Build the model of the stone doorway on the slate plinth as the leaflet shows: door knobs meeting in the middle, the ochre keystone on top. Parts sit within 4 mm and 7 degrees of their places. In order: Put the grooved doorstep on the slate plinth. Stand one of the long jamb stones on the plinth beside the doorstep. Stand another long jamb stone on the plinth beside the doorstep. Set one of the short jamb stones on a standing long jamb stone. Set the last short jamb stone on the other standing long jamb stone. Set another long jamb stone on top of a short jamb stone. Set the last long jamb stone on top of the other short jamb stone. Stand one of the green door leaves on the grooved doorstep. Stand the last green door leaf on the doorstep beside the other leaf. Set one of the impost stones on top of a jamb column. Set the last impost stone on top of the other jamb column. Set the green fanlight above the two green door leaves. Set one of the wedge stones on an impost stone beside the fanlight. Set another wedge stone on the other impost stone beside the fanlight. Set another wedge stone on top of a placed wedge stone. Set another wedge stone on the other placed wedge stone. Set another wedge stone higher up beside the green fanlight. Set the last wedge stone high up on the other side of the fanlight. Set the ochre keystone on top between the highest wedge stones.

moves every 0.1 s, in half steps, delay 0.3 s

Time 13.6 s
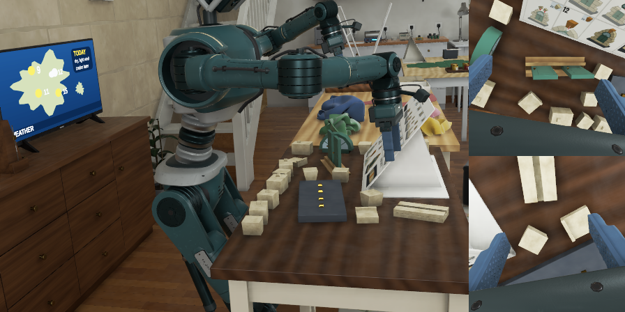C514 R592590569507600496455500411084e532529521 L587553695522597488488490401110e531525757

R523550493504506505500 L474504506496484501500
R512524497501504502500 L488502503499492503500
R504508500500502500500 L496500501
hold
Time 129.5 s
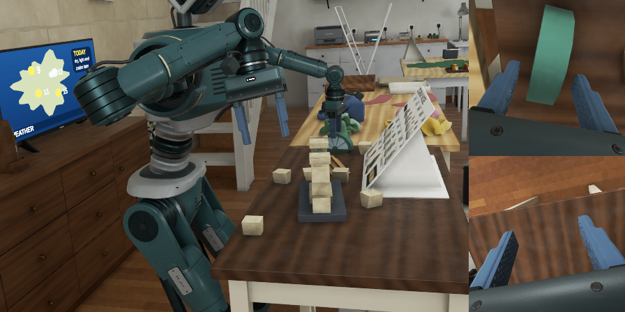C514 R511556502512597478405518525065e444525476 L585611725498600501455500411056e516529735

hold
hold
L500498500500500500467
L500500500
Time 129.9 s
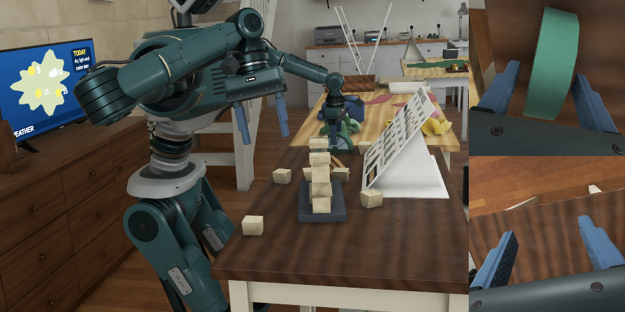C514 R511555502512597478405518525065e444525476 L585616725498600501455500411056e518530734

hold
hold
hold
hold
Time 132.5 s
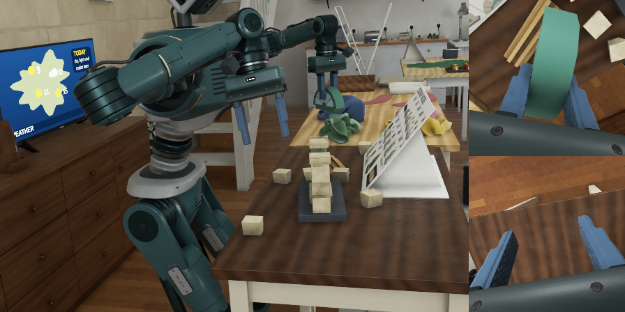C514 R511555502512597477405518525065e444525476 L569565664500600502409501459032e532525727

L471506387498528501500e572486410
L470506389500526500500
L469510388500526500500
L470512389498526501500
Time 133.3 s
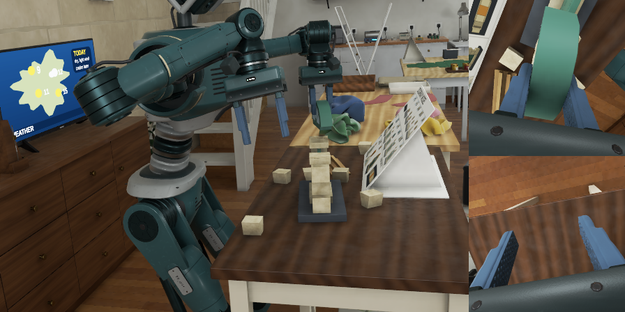C514 R511555502512597477405518525065e444525476 L556568616500600502400500498032e562523690

L494502474
L497500493
L500500500497500499500
hold
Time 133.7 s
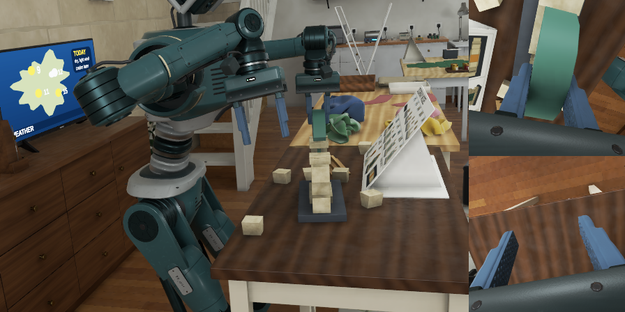C514 R511556502512597477405518525065e444525476 L551570599500600502401500513032e566524671

L500500500500500500500
L500502500
L501512502
L501524502
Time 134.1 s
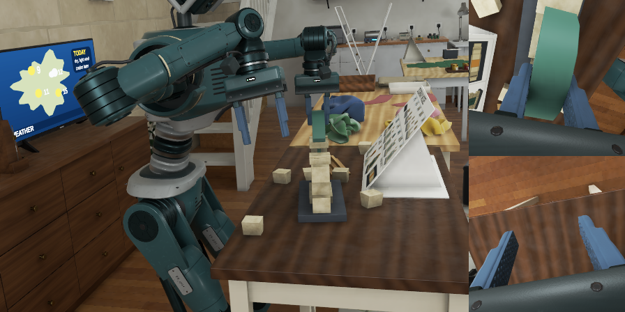C514 R511555502512597477405518525065e444525476 L551570598500600501401500514032e566524671

L501530502
L498528501
L498524501
L500520500
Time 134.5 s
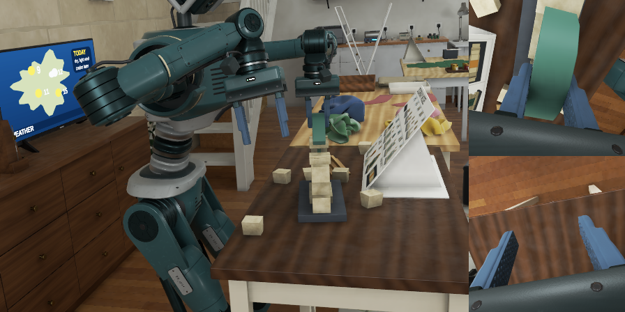C514 R511556502512597478405518525065e444525476 L551573598500600501401500514032e566525671

L502514499e500500500
L500512500
hold
hold
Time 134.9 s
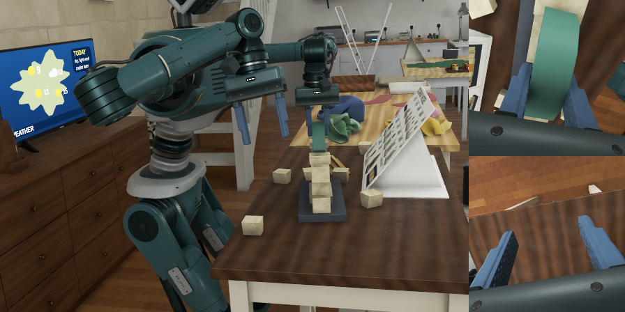C514 R511555502512597478405518525065e444525476 L551578598500600501401500514032e566528671

hold
L500502500500500500523
hold
hold
hold
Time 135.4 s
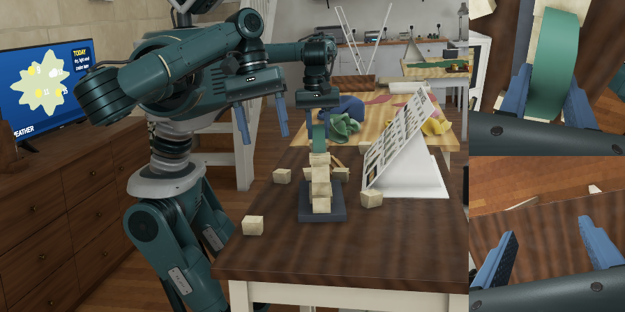C514 R511556502512597478405518525065e444525476 L551580598500600502401500514032e566528671

hold
hold
L500496500
L500482500
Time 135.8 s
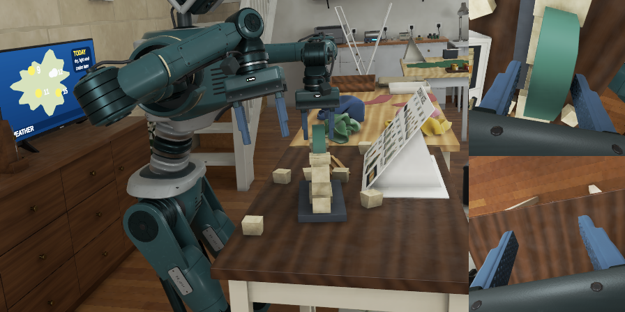C514 R511556502512597477405518525065e444525476 L551580598501600502401500514055e566528671

L501460502
L505432507500498500500
L510420520500494500503
L522456551498484501500
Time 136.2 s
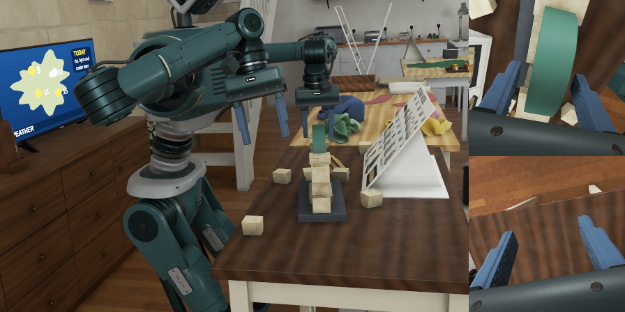C514 R511556502512597477405518525065e444525476 L551578598500600502401500514055e566527671

L534504581496474501500
L540534596496468501500
L542540597496468500500e459522615
L542540597496468500500e450518608
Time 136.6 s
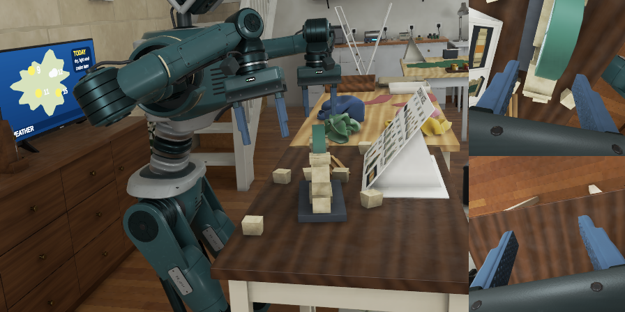C514 R511556502513597478405518525065e444525476 L554566605500600500400500506058e565522676

L542538595496468500500e444514599
L542540595496468500500
L542538597497468497500
L542540597497468497500
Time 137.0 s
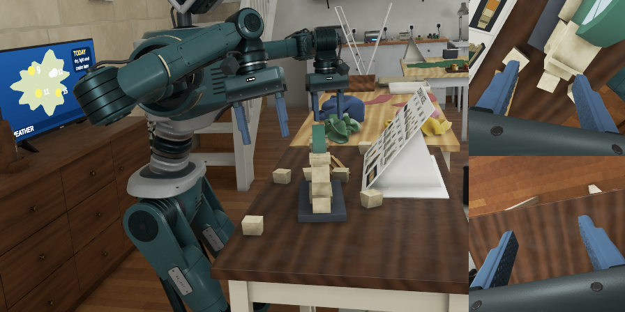C514 R511556502512597478405518525065e444525476 L563574626500600497402500483058e557526700

L544538596495470498500
L544538596495470498500
L542538597497468497500
L542540597497468497500
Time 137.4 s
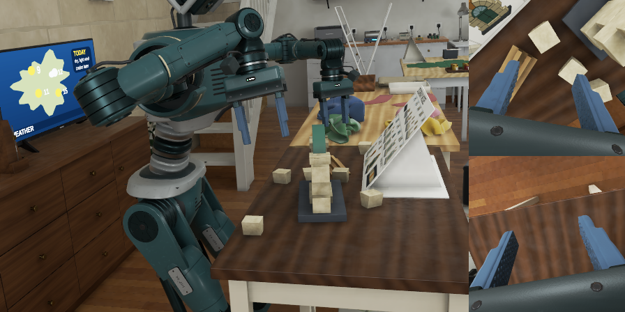C514 R511555502513597478405518525065e444525476 L572583646503600493408500460058e544530718

L542540597497468497500
L545538598497468497500
L545538598497468497500
L542538597497470497500
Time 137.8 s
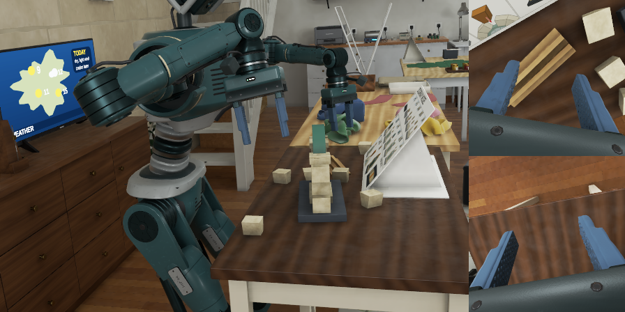C514 R511555502512597478405518525065e444525476 L581591666506599491420499441058e530531728

L542538597499468496500
L542538597498468494500
L543538599498468494500
L542538597498470494500
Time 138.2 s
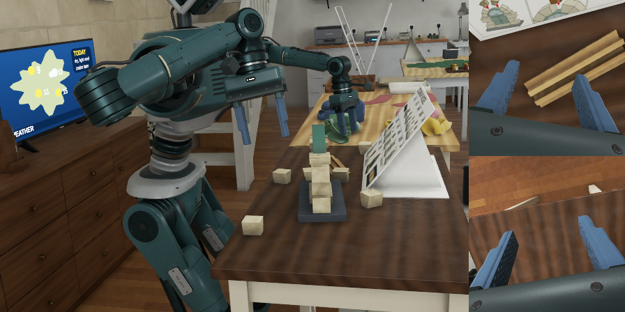C514 R511555502512597478405518525065e444525476 L590599687510599490435499424058e522531732

L542536591499470496500
L532528571499476496500
L523518547499484496500
L511508523
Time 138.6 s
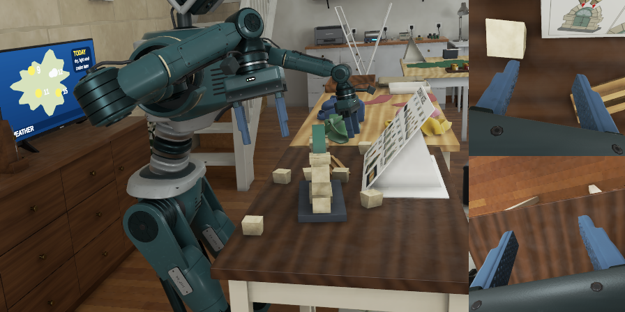C514 R511555502512597478405518525065e444525476 L599608708515598491454499411058e521531733

L503502507502498499500
hold
L500500500
L504502499e504496499
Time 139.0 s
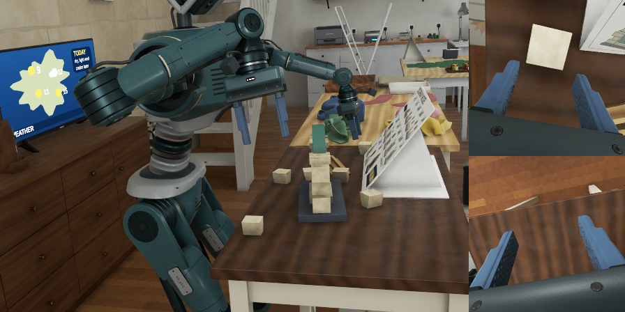C514 R511555502512597478405518525065e444525476 L603611716518598492463499407058e522533732

L515512494e516500492
L526522490e528508485
L527534492500498500500e529516482
L523542493e531516481
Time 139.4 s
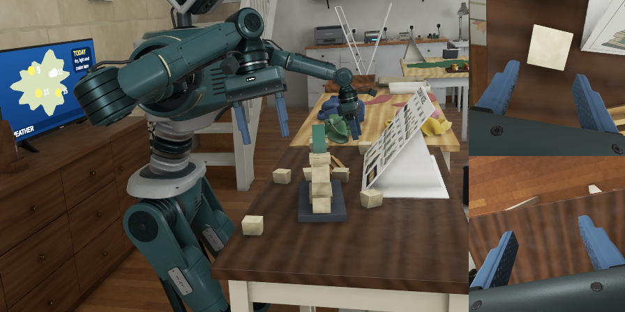C514 R511555502512597477405518525065e444525476 L603611716518598493463500407058e523532732

L517542495
L511534496
L504522499
L500508500
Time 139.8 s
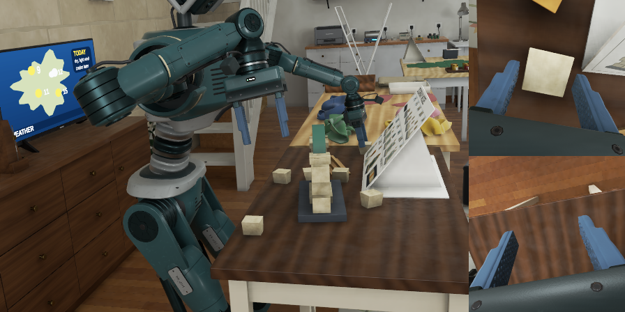C514 R511556502512597477405518525065e444525476 L608619715518598493464499407058e529535728

hold
L500498500500500500477
L500500500
hold
hold
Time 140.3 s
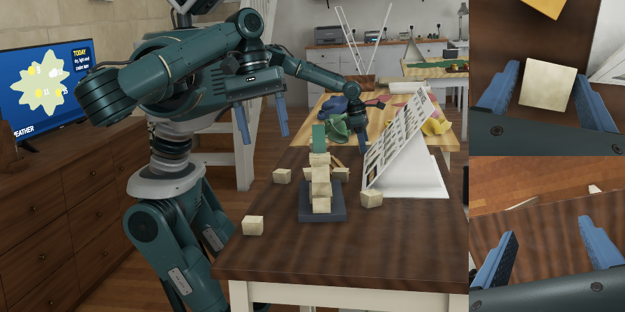C514 R511555502512597477405518525065e444525476 L609622714518598493464500407058e532537727

hold
hold
hold
hold
hold
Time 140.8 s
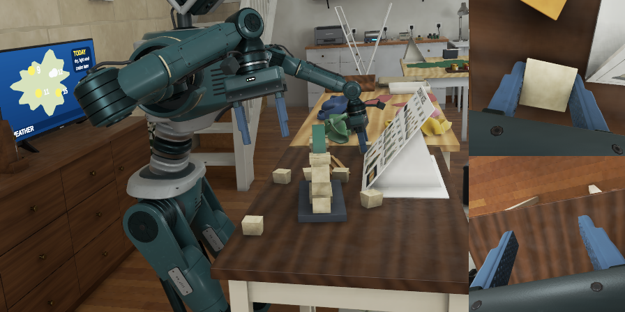C514 R511556502512597477405518525065e444525476 L609622714518598493464500407044e532537727

hold
L499482498
L496460495503496501500
L486438482504486509500
L477430468505476517500
L472432462506470521500
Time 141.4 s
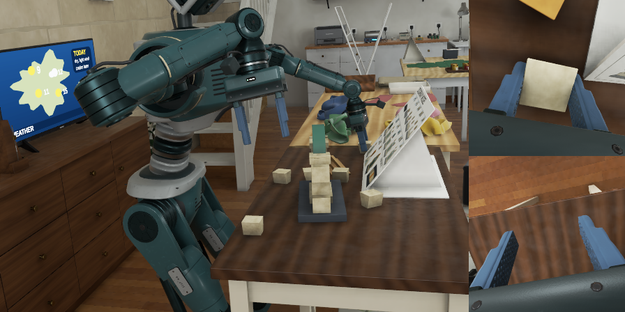C514 R511556502512597477405518525065e444525476 L609620714518598493464500407043e531537727

L469438459505470524500
L467442455503470525500
L467442455501468525500
L469442454501468525500
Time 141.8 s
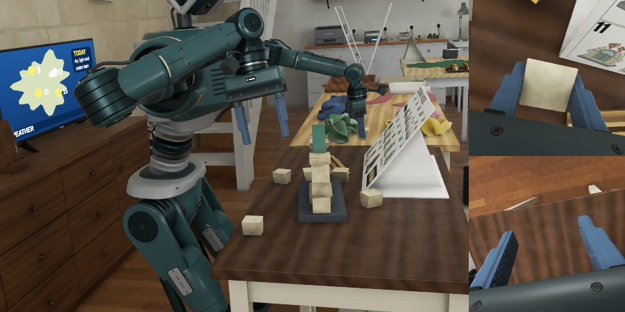C514 R511556502512597477405518525065e444525476 L604606708507600499481501402043e530533728

L468442452499468524500
L468446450497468525500
L465448449495468526500
L464454447495468526500
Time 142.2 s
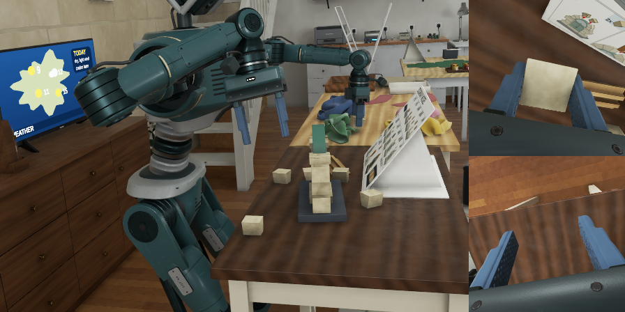C514 R511555502512597477405518525065e444525476 L598594698490599500504501400043e533531726

L465460445494468524500
L464468441492468523500e509490494
L463472437490468523500
L461480434489468521500
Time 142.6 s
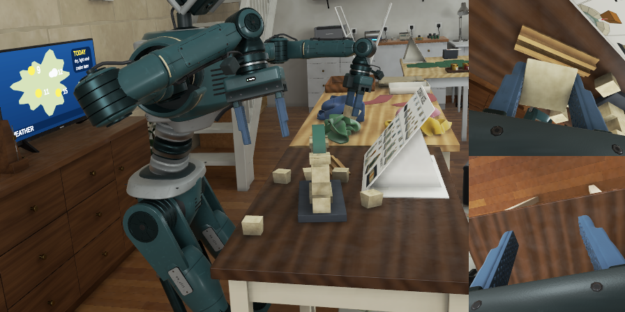C514 R511555502512597477405518525065e444525476 L591584687473596493527501404043e537530724

L460486432489468521500
L460492430486468520500
L461494427484468519500
L461496427484468519500
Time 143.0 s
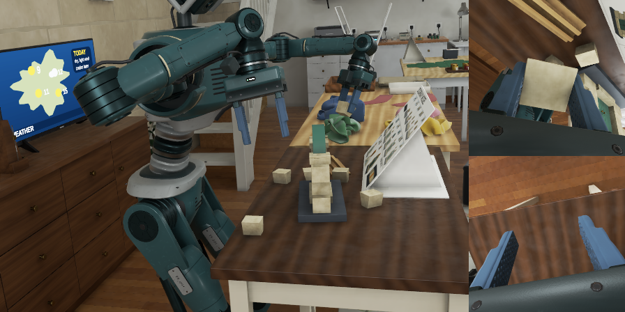C514 R511556502512597478405518525065e444525476 L583578674462590479549501413043e538529723

L461496427484468519500
L463496427483468517500
L462494425481468516500
L464494426480468514500
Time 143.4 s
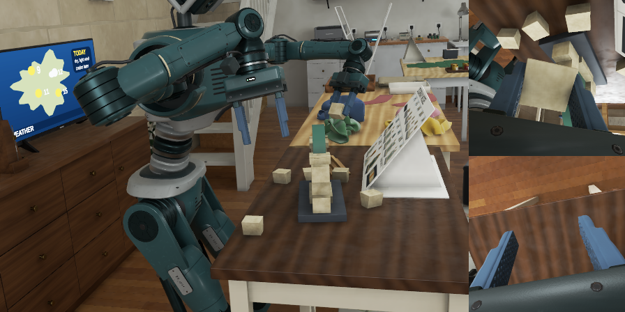C514 R511556502512597478405518525065e444525476 L574577659456581461567501426043e537530724

L465494428479468512500
L464494426478468511500
L464496426478468511500
L467496427478468511500e482498514
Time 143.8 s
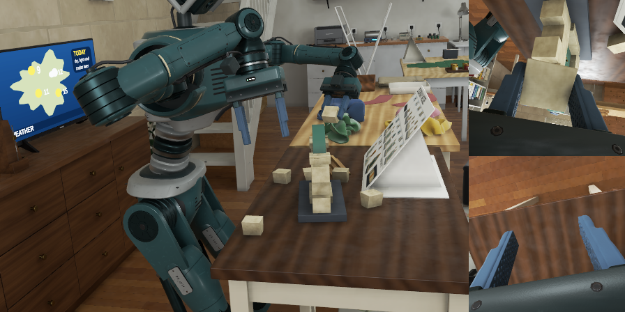C514 R511555502512597478405518525065e444525476 L566576643459570442583501444043e534532726

L468494429476468509500
L470494428476466505500
L469496433478468504500
L477494447482476503500
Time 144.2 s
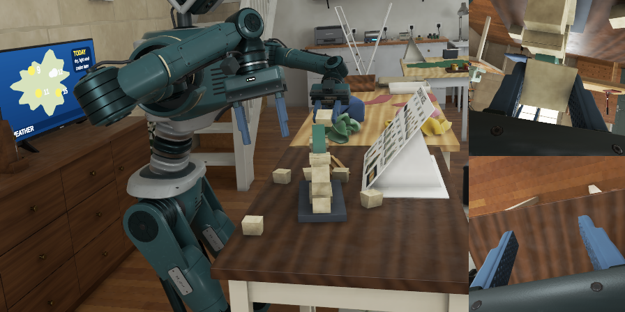C514 R511556502512597477405518525065e444525476 L559575628469557424593502464043e530533728

L484496465487484501500
L493498481494492500500
hold
hold
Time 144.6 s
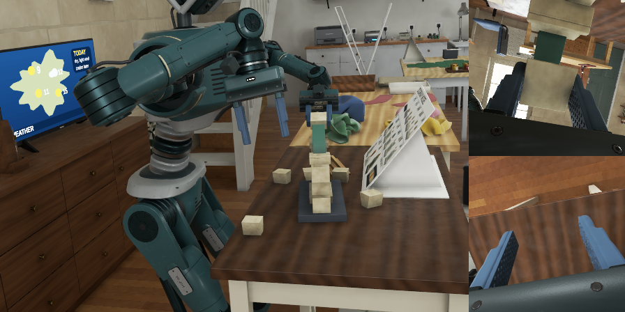C514 R511555502512597477405518525065e444525476 L553574615484544412598501483043e528534729

hold
L501512504497498499500
L500522506
L501528508
L502528506
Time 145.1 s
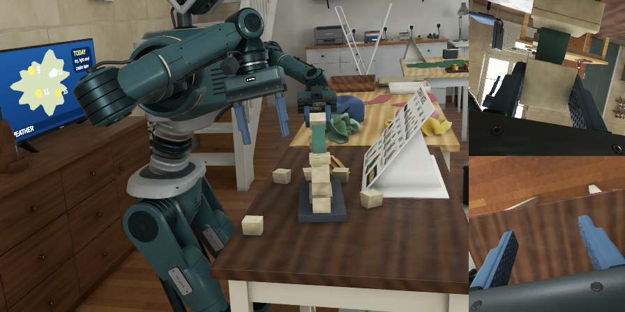C514 R511555502512597477405518525065e444525476 L553574613486543411599501485043e528534729

L501524502
L501518502
L501512502
L500508500
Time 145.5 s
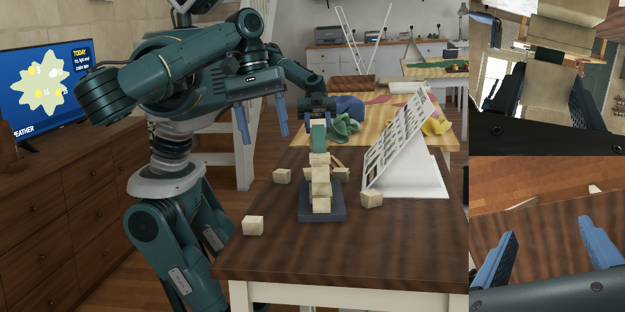C514 R511555502512597478405518525065e444525476 L553580615487542410599501486043e528536729

L500504500
hold
hold
R498492516498500501503 L500500500500500500523
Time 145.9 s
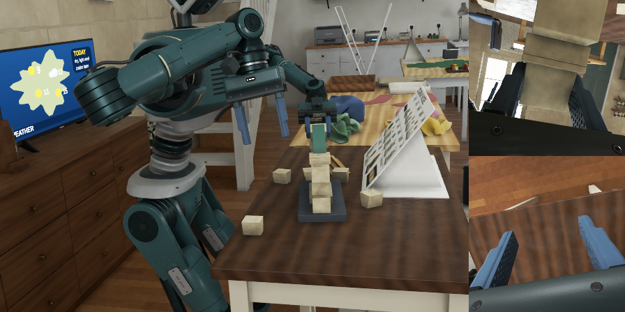C514 R511555502512597477405518525065e444525476 L553582615487542410599501486043e528537729

R497482536497500503500 L499500503
R497470563493502505500 L502494516
R495462586492502507500e604452498 L505484535
R494464601492502507500e618428510 L509472561504504499500
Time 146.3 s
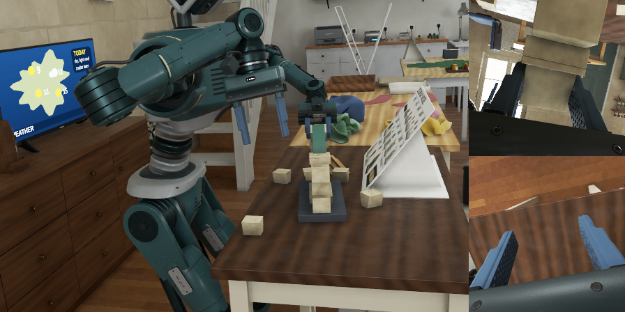C514 R511555503512597477405518525069e445525475 L553583615487542410599500486045e528537729

R491470604490502508500e616404528 L507466579509510496500
R490484607490502508500e613392548 L504470571517518495500
R490498607490502508500e602380569 L500480554521526494500
R491528598489502511500e603396582 L499486541524528491500
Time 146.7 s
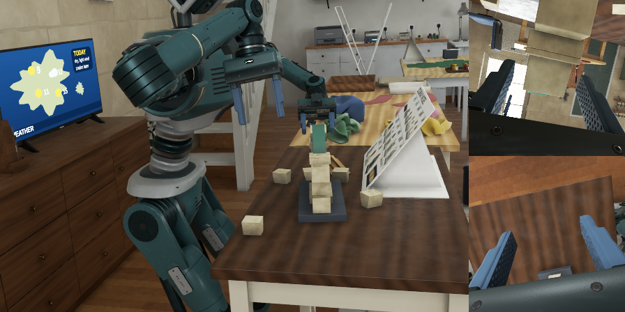C514 R510548520508596472404515525068e465515475 L554580622486543411599500485066e523533732

R491556587489502511500e610432590 L499488535524528491500
R492582568491502510500e612478583 L498490533523528489500
R496598549491502510500e609512575 L500490532523528489500
R495606536491502510500e601534572 L500488532525528486500
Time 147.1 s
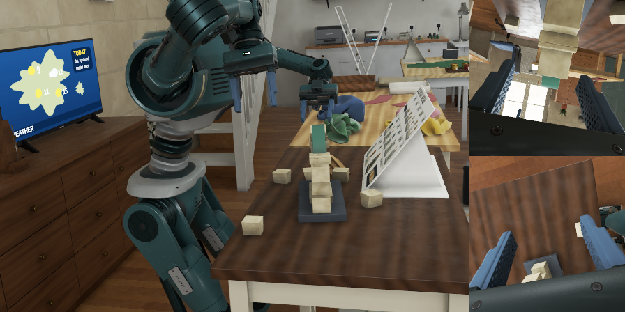C514 R508548541502593463404512525068e488492488 L554574635475556421595498469066e519530734

R495606532492502507500e592550569 L500488532522526485500
R497608531492502507500e585560570 L500490532521526483500
R496606529492500507500 L502488532519528484500
R496604529492500507500e566588564 L502488532519528484500
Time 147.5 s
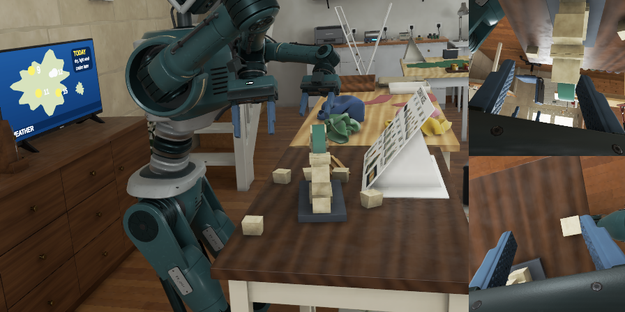C514 R507567552494589455404507526068e511492506 L554572642466570438587498450066e522530732

R496604529492500507500e555598562 L502488533519526482500
R496604529492500507500 L502488532518526480500
R496600527492500507500 L502488532515526479500
R497576520493500505500 L504488531514526480500
